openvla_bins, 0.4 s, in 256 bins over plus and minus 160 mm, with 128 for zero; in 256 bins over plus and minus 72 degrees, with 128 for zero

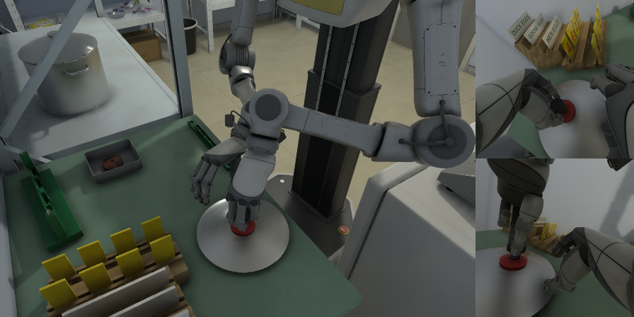R -46 91 786, -15 98 11, -73 -4 -68, 61, tips 12 12 134, 25 90 136, 6 89 135, -11 90 131. L 13 120 722, 1 75 66, 35 -62 70, 31, tips 15 -26 134, 25 -74 135, 7 -72 135, -11 -44 70. Base. Camera 1476, 0 -75 -66

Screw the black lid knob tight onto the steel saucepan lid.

128 128 128 128 128 128 173 128 128 128 128 128 128 128 128 128 128 128 128 127 129 128 129 181 175 34 129 119 125 128 133 126 127 133 126 128 128 125 128 128 128
